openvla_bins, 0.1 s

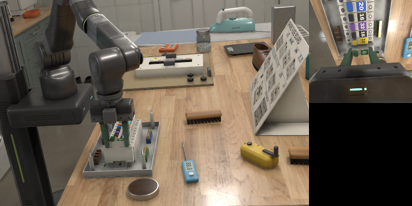R -103 108 1122, 9 92 38, 99 -5 -12, 44. Base. Camera 1460, -10 -92 -38

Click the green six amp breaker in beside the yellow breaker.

128 128 130 128 128 128 79 128 128 128
